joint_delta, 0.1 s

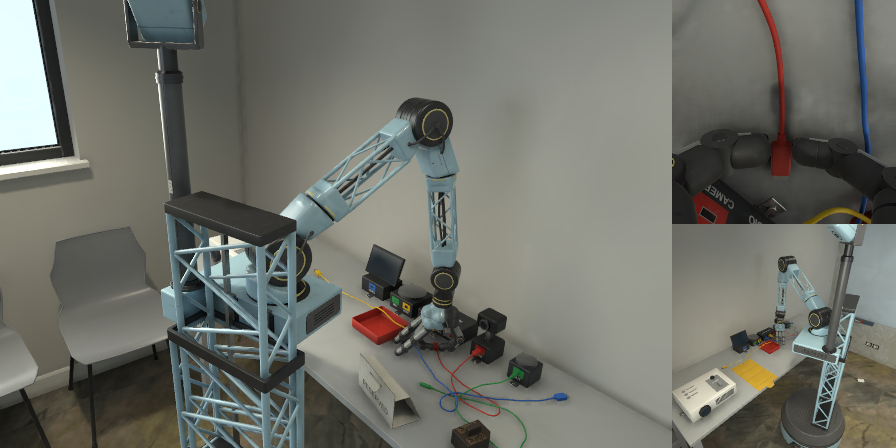R joints 27 49 -4 123 -137 -10 -18, 509 -251 802, 4 4 -100, -58 82 1, 15, tips 0 -22 155, 30 122 160, 0 16 156, -30 121 161. Torso joints 592. Base. Camera -819 -805 1794, 75 54 -38, 59 -81 2

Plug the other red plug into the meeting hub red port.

R508502510501503513493485t500518492i500490507m500476486r500492506 B500500500
